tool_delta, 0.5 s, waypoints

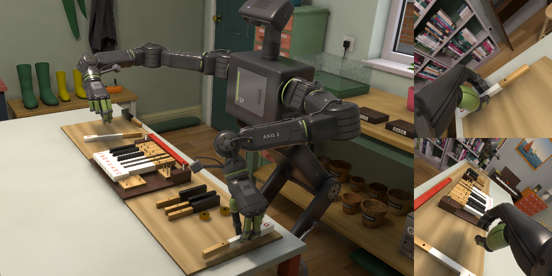R -343 557 1435, 11 98 -18, 45 -21 -87, 19, tips 15 30 124, 24 64 126, 7 63 125, -10 40 66, -22 39 60. L 110 628 870, 0 100 0, -54 0 84, 7, tips 15 -35 124, 23 -58 125, 6 -57 125, -10 -41 58, -21 -41 52. Base. Camera 675, 1 40 92, 100 -4 0

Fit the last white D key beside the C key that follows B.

R501499500t500501500m500500500r500500500l501500500 L509562435500500554493t502487496i499506498m500506497r499497498l500498498 B500500500
